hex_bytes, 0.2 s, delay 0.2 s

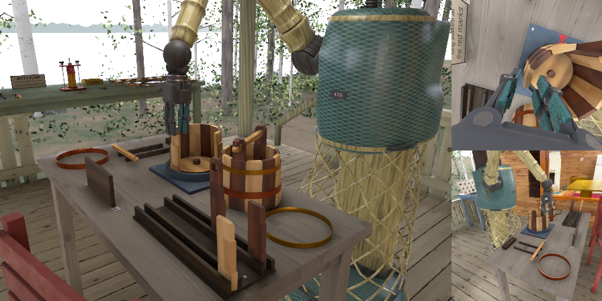R -156 308 1140, -4 100 -1, 78 4 63, 34. Base. Camera 1271, 0 32 95, 100 -1 0

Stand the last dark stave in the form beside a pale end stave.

67C7957787EF7FC800B17800800800
